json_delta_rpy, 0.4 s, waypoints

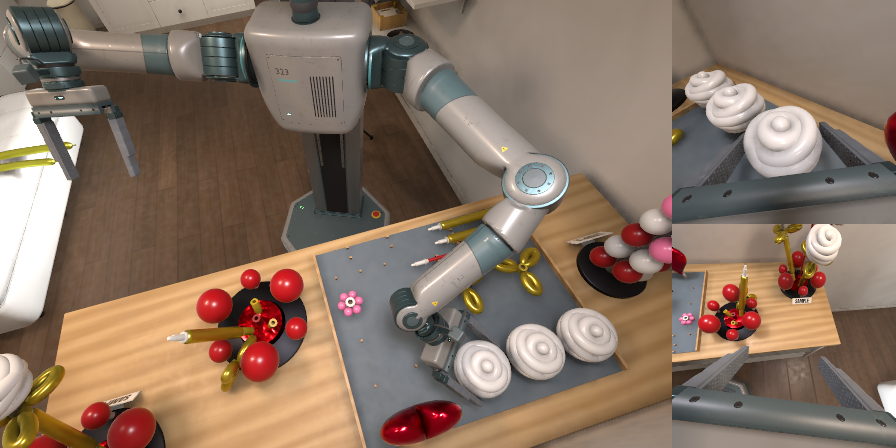R 474 -377 396, 49 9 -87, 17 -98 0, 128. L 699 495 66, 28 76 -59, 94 -35 0, 128. Base. Camera 832 218 882, -51 -13 -85, -16 99 -6

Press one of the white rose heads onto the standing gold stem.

{"right": {"position": {"x": -0.1, "y": 0.2, "z": -0.1}}, "left": {"position": {"x": -0.3, "y": -0.5, "z": 5.3}, "rotation": {"roll": 0.1, "pitch": 0.0, "yaw": 0.0}, "grip": 0.87}}
